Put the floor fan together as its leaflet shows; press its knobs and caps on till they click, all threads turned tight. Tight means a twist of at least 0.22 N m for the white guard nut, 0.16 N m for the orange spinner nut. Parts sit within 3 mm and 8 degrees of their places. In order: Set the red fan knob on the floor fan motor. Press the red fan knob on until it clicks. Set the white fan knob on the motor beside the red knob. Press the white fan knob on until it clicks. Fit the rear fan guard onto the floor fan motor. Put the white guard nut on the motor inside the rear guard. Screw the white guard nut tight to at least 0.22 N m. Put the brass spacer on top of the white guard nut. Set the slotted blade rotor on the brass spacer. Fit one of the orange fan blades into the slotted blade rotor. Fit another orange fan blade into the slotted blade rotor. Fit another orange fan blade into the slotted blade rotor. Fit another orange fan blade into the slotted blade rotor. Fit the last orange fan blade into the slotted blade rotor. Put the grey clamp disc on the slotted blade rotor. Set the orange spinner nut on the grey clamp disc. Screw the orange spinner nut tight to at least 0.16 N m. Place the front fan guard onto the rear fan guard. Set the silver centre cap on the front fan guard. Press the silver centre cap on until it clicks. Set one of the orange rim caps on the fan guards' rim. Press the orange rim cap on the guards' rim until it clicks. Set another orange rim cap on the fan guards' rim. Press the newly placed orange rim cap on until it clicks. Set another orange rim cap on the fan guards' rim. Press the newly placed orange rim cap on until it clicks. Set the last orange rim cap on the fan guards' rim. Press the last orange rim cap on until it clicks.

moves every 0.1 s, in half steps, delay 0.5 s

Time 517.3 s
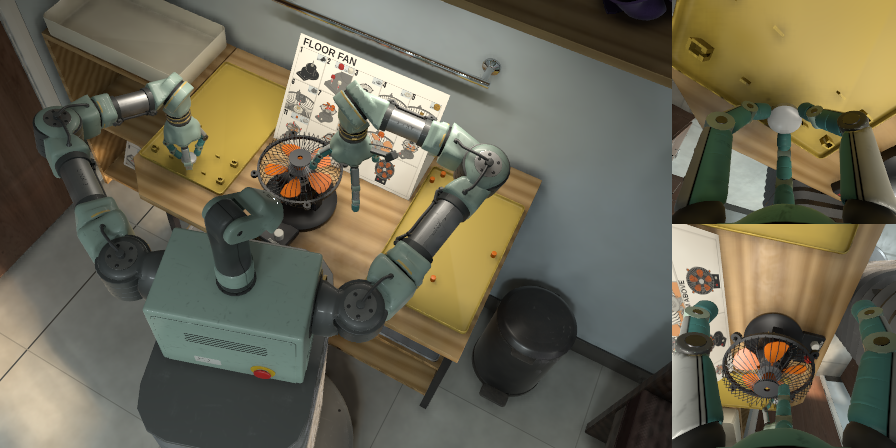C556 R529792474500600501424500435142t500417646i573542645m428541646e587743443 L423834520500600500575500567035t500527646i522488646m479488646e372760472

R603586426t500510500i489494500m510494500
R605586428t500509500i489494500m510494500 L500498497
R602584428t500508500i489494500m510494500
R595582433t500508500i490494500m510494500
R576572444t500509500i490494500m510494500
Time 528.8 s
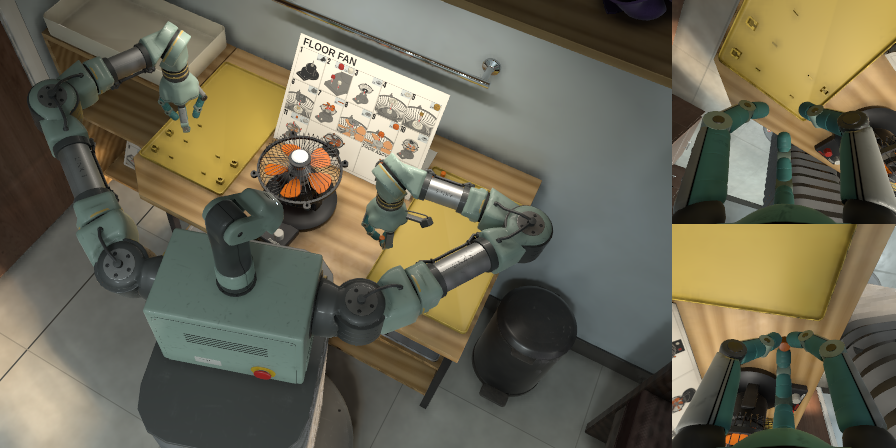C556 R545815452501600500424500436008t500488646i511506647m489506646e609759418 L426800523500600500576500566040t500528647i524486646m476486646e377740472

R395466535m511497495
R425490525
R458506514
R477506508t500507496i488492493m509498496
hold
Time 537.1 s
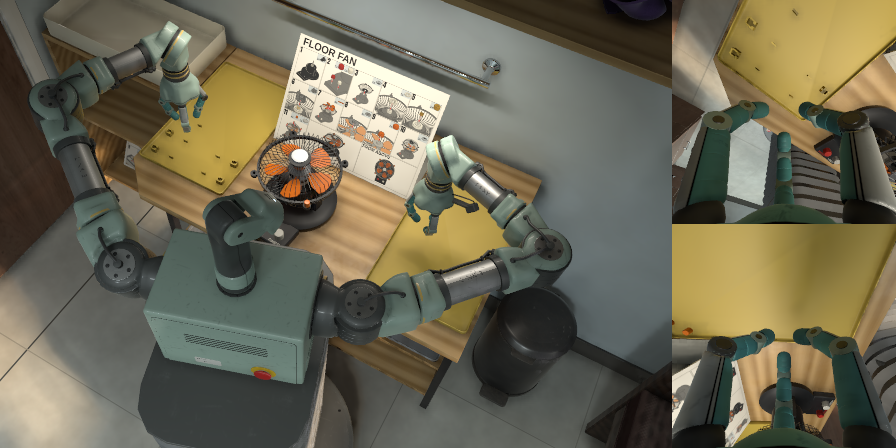C556 R577814461499600500417499444026t500479646i518510646m482510647e615757404 L426800523500600500576500566040t500528647i524486646m476486646e377740472

R593542491501506498500
R559536494
R530522497
R515512496
hold
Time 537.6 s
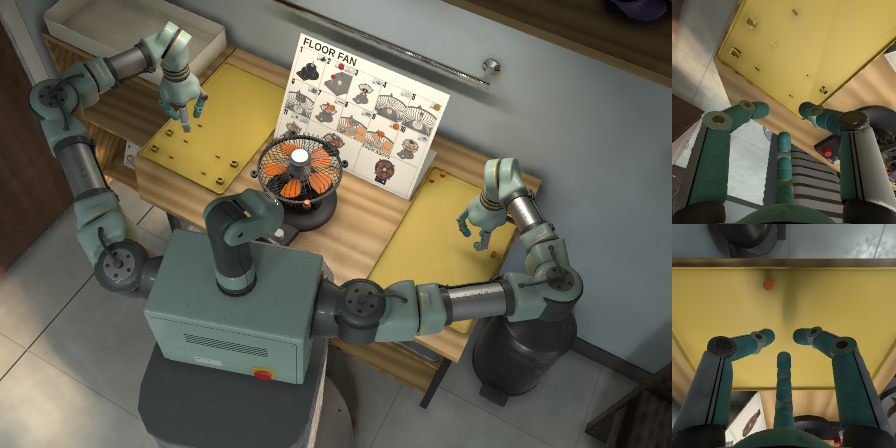C556 R609826458499600500414499448026t500479646i518510646m482510647e619762389 L426800523500600500576500566040t500528647i524486646m476486646e377740472

hold
hold
hold
hold
R497496500
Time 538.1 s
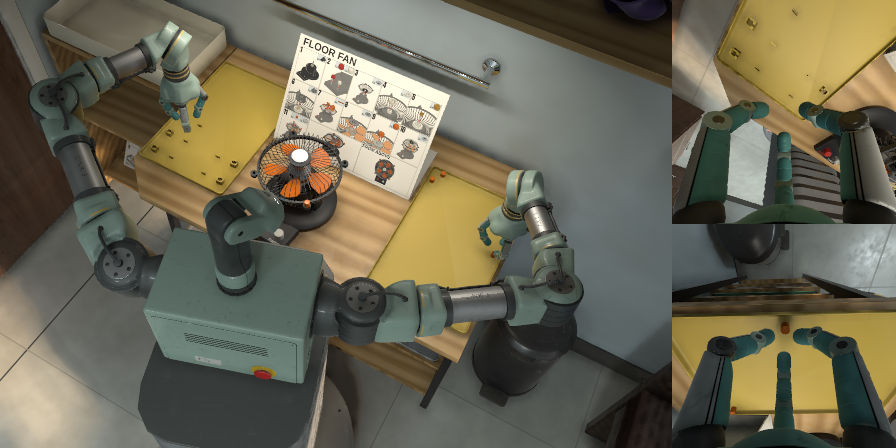C556 R621833457500600500413500450026t500479646i518510646m482510647e619763387 L426800523500600500576500566040t500528647i524486646m476486646e377740472

R494494501
hold
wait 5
R494514498
R494528498
R494538498
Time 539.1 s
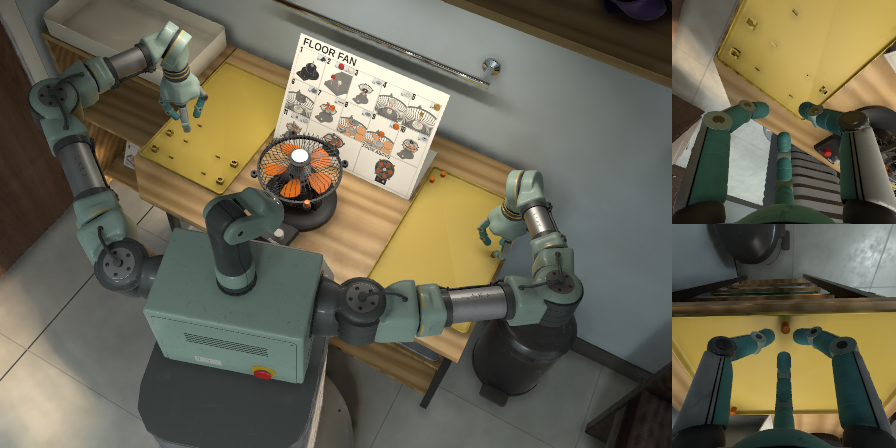C556 R620832457500600500413500450026t500479646i518510646m482510647e619763387 L426800523500600500576500566040t500528647i524486646m476486646e377740472

R497532498
R497522498
R500512497
hold
Rt500504500i497499500m504498500
R498496499500502500500t500505500i496498500m505497500
Rt500505500
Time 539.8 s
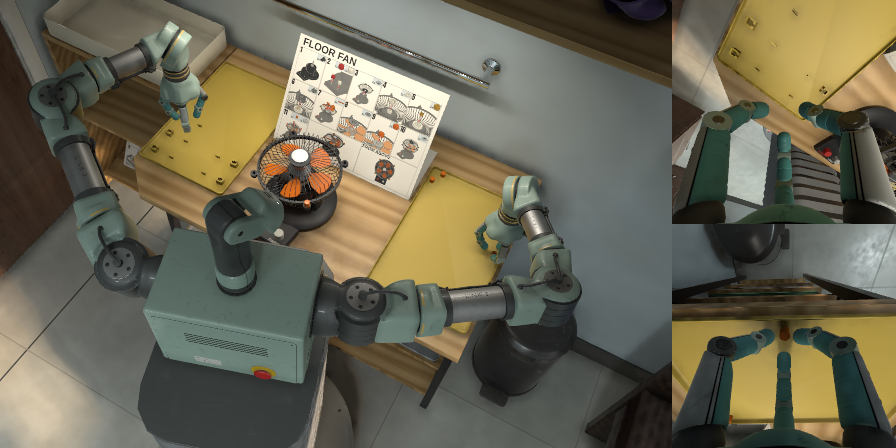C556 R620838457500600500413500450026t500479646i518510646m482510647e619765388 L426800523500600500576500566040t500528647i524486646m476486646e377740472

R498496499500504500500t500505500i496498500m505497500
Rt500505500i496498500m505497500
Rt500505500m505497500
R497496498t500499500i501500500m505497500
Rm505497500
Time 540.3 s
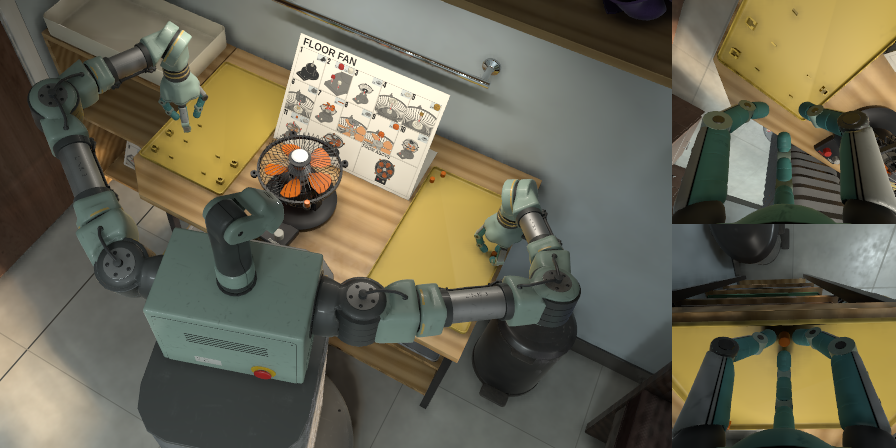C556 R620840457500600500413500450020t500482647i516509646m485509647e619765388 L426800523500600500576500566040t500528647i524486646m476486646e377740472

R493492500m505497499
R480470507t500506498i494496498m504498497
R457444518501502498500t500510497i490494496m507496495
R420428536500506500500t500507498i493496497m503498497
R385430550500508500500i494495497
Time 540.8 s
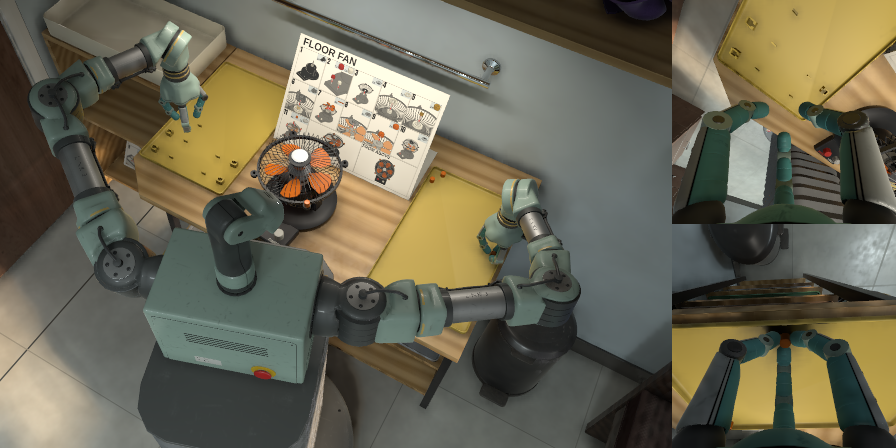C556 R620840457500600500412500452010t500487647i514509647m491505647e619765388 L426800523500600500576500566040t500528647i524486646m476486646e377740472

R365434560500508500500t500506497i493494496m504497497
R359438561500508500500t500507497i492494496e475476596 Le505504504
R362438560500510500500
R362438560500510500500
R362436560500510500500
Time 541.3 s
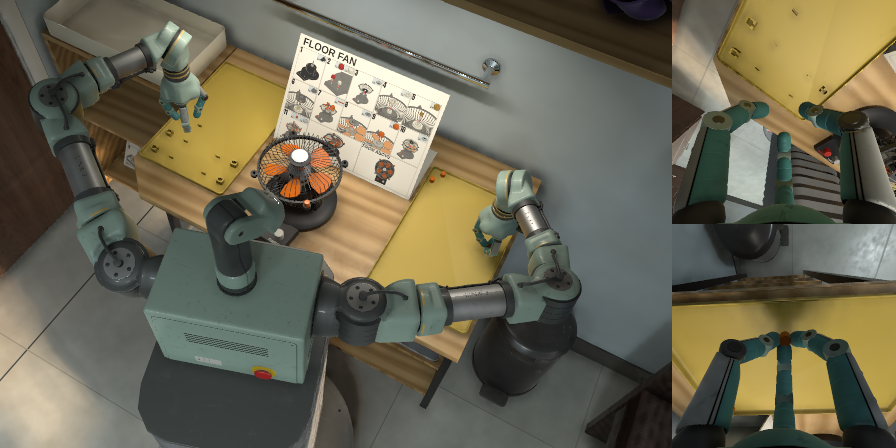C556 R614833460500600501412500453006t500488647i513508647m496503645e619764390 L427800523500600500576500566040t500528647i524486646m476486646e377740472

R362436560499510502500
R362438560499510502500
R362438560499510502500
R362438560500510500500 L500498497
R362438560500510500500
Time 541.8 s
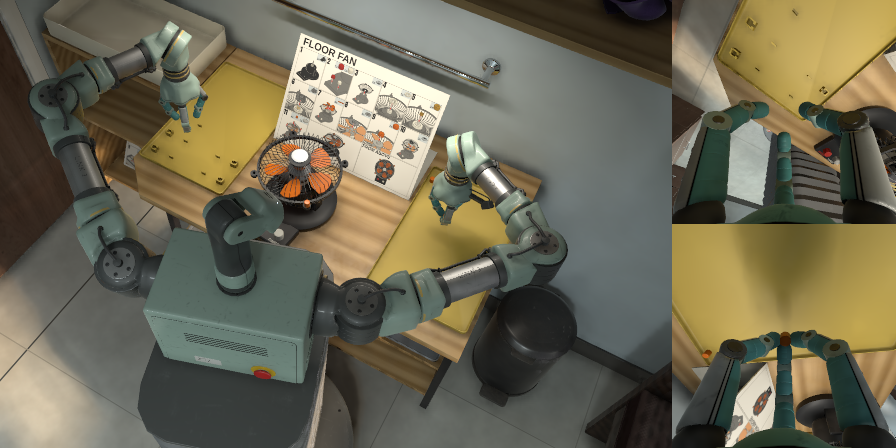C556 R584820474500600500409501459006t500488647i513509647m495503645e613759409 L426800523500600500576500566040t500528647i524486646m476486646e377740472

R362442560500510500500
R366446558502508501500
R391468547502508501500t500507496i492493495m503498498
R422490532
R454504519m504497498
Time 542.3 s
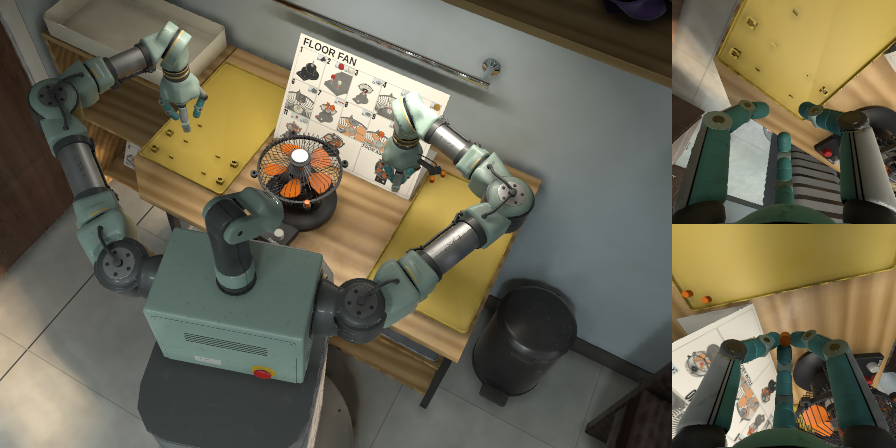C556 R554806487500600500406500466006t500488647i512509647m495503645e599752434 L426800523500600500576500566040t500528647i524486646m476486646e377740472

R476506510502502501500m503497498
R490502503
Rm503498498
R500498497
hold
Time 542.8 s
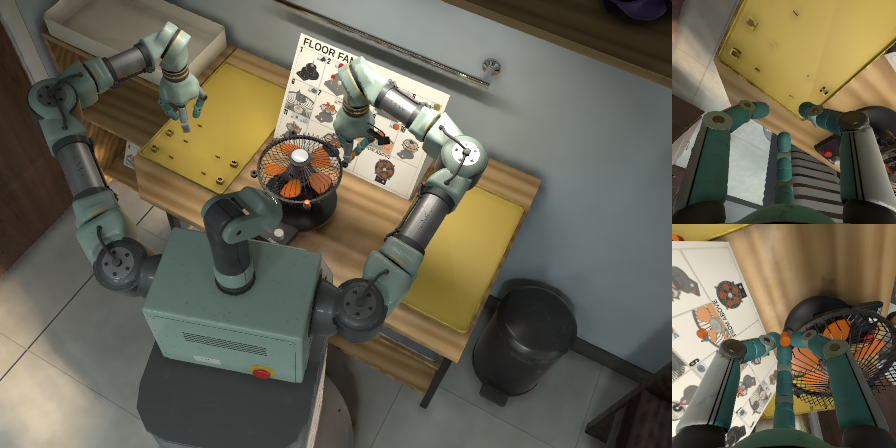C556 R527797499500600500404500473006t500488646i512508646m495503645e578747451 L426800523500600500576500566040t500528647i524486646m476486646e377740472

hold
hold
hold
R505498496
hold
hold
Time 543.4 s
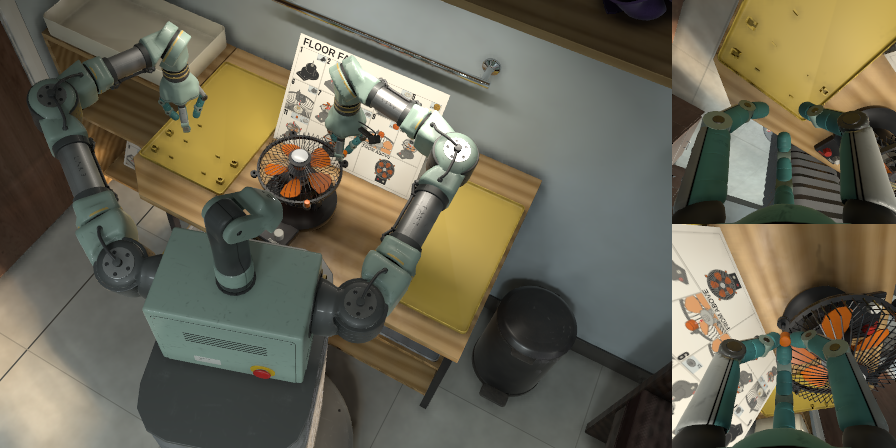C556 R523798501500600500404500474006t500488646i512508646m495503645e575748453 L426800523500600500576500566040t500528647i524486646m476486646e377740472

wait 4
R502508497
R504516498
R504522498
R502518497
R502514497
R501514496
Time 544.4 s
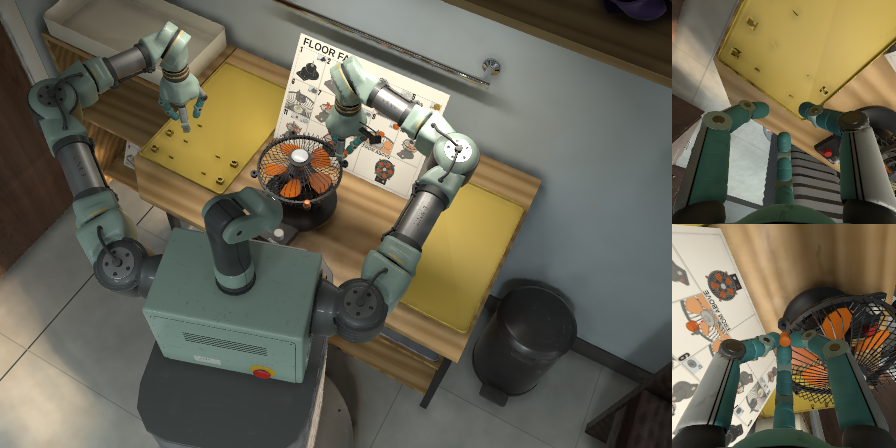C556 R524798501500600500404500473006t500488646i512508646m495503645e576748453 L426800523500600500576500566040t500528647i524486646m476486646e377740472

hold
Rt499509496i491493495m504497498
Rt499510496i490493494
Rt499511495i489492493m505497497
Rt499511495
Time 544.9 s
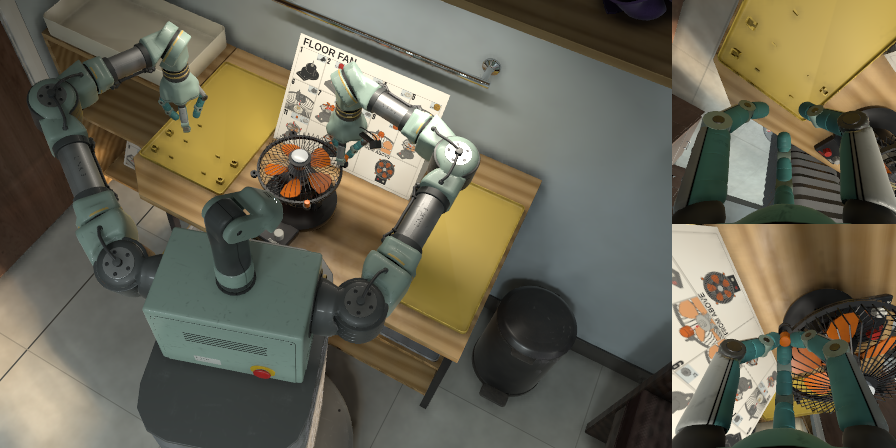C556 R525803501500600500404500474006t500488646i512508646m495503645e576750453 L426800523500600500576500566040t500528647i524486646m476486646e377740472

Rt499511494
R498490499t499511495
R497480498
R497472498
R496472495t499509495i491492495m504497498
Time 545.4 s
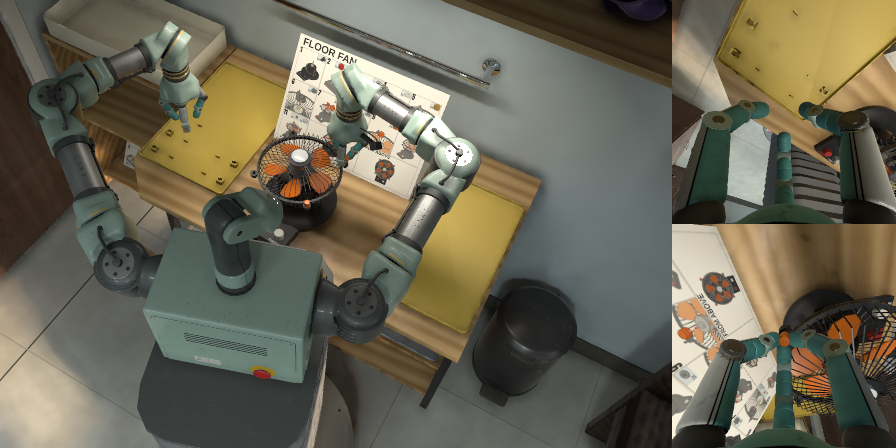C556 R525803501500600500404500473005t500487647i512507646m496503645e577751453 L426800523500600500576500566040t500528647i524486646m476486646e377740472

R498478496t499507496i492493495m503498498
R500486497t499507496
R501492498t499507496i492493495
hold
hold
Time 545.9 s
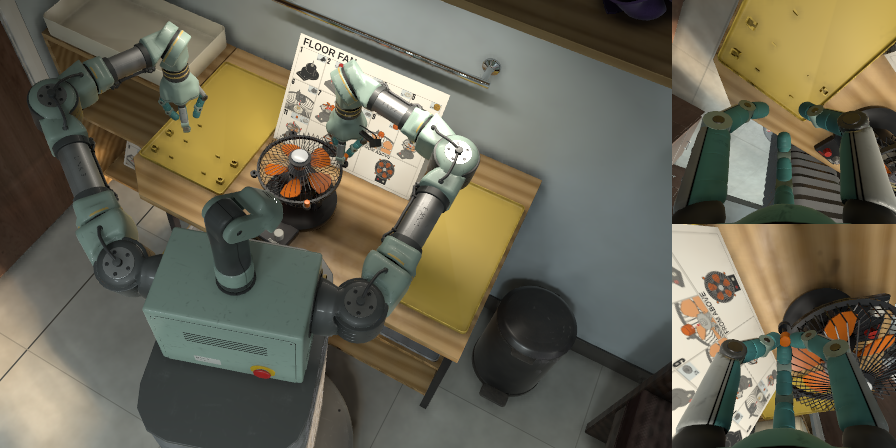C556 R524801501500600500404500473005t500488647i512508646m496503645e576749453 L426800523500600500576500566040t500528647i524486646m476486646e377740472

hold
hold
hold
hold
hold
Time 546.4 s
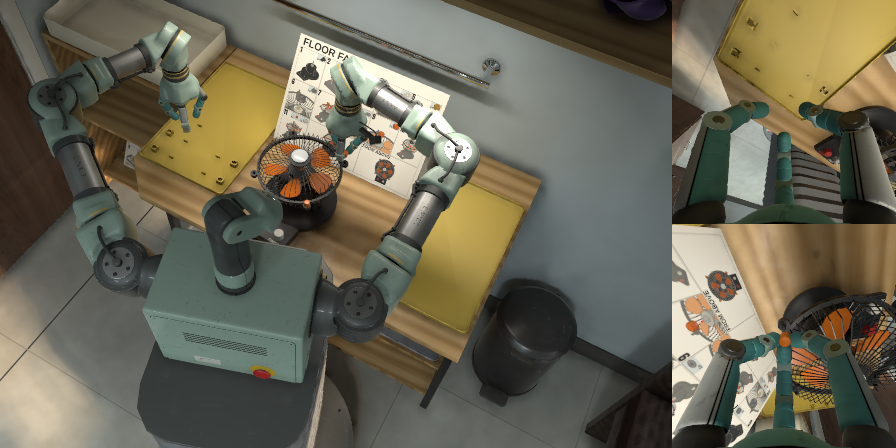C556 R524799501500600500404500473006t500488646i512508646m495503645e576748453 L426800523500600500576500566040t500528647i524486646m476486646e377740472

R502508497
R502516497
R502520497
R502518497
R502516497
R502514497
R500510497
Rt499509496i491493495m504497498
Rt499510496i490493494
Rt499511495i488492493m505497497
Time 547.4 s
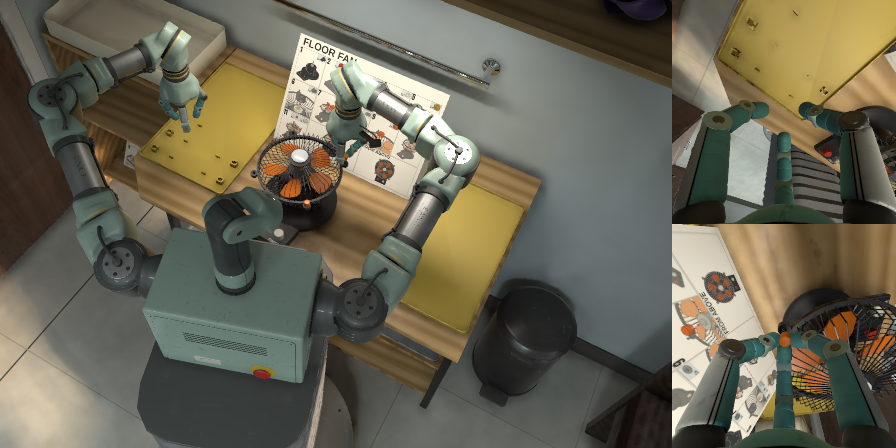C556 R524802501500600500404500474006t500488646i512508646m495503645e576750453 L426800523500600500576500566040t500528647i524486646m476486646e377740472

Rt499511495
Rt499511495m504497498
R498496496t499511494
R498490496
R499490494
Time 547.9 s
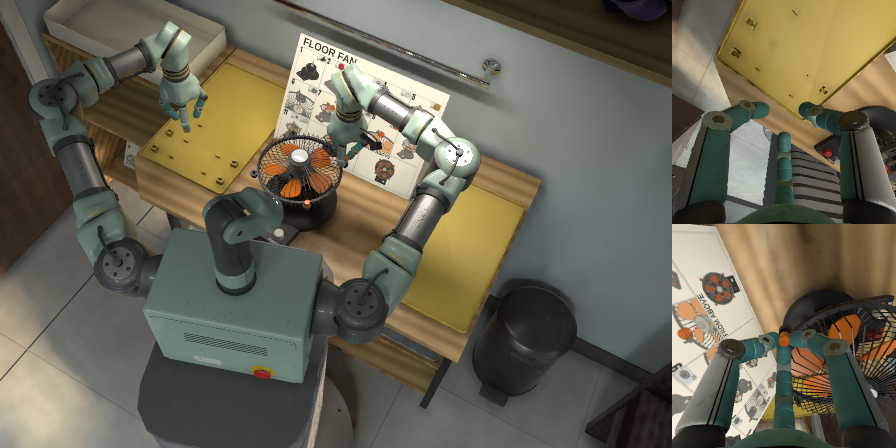C556 R525803501500600500404500473005t500487647i512507646m496502645e576751453 L426800523500600500576500566040t500528647i524486646m476486646e377740472

hold
R501500496t499509496i491493495m504498498
R502508497t499507497i492493496m503498498
Rt499508497
Rt499509496i491493495
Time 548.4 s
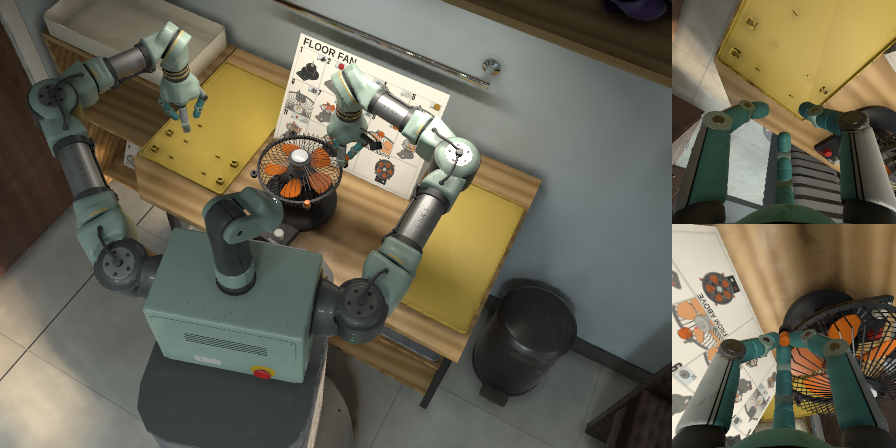C556 R525803501500600500404500473005t500488646i512507646m496502645e576751453 L426800523500600500576500566040t500528647i524486646m476486646e377740472

R500502497t499510495i489493493m504497497
Rt499511495i488492493m505497497
Rt499511495
hold
R500496497t499510494
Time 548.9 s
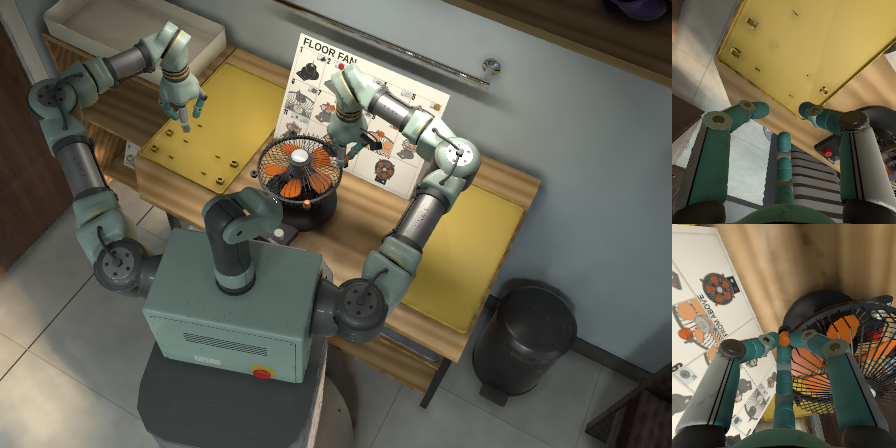C556 R525803500500600500404500473005t500487647i512508646m496503645e577751453 L426800523500600500576500566040t500528647i524486646m476486646e377740472

R498492499
R496490499
R494492501
R494500501t499509496i490492494m503497498
R497508500t499510496i489492494m504497498
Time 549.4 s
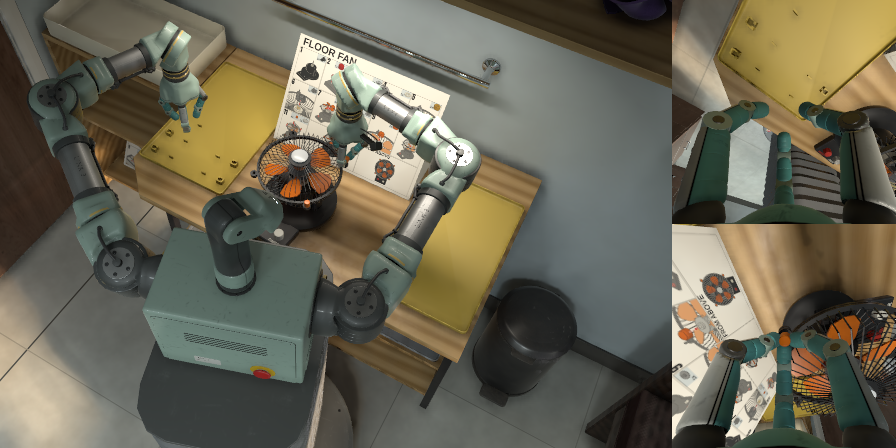C556 R525803500500600500404500473005t500488647i512508646m496503645e577751453 L426800523500600500576500566040t500528647i524486646m476486646e377740472

R498510499t499510495i488492493
Rt499511494
Rt499512494
hold
hold
